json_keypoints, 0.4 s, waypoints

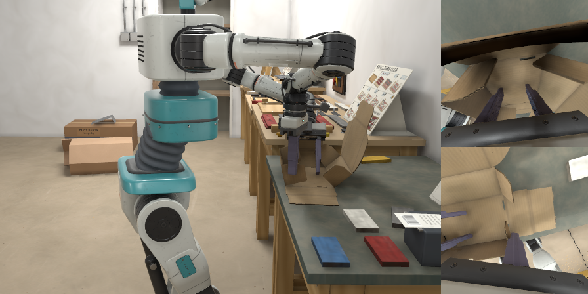R 360 -106 838, 0 -1 -100, -64 -77 1, 0. L 463 9 799, -23 -58 -78, 93 -37 0, 60. Base. Camera -199 -1328 1225, 26 94 -23, 96 -26 0
{"right": {"points": [360.4, -105.6, 958.4, 366.5, -98.6, 838.3, 353.6, -113.9, 838.4]}, "left": {"points": [490.6, 78.4, 893.3, 500.2, -5.8, 799.4, 425.6, 24.0, 799.4]}, "base": [0.0, 0.0, 0.000]}

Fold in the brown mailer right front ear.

{"right": {"points": [376.6, -63.3, 956.6, 382.6, -55.3, 836.6, 372.2, -72.3, 836.6]}, "left": {"points": [489.2, 76.7, 880.5, 499.1, -6.3, 785.4, 424.4, 23.5, 785.7]}}
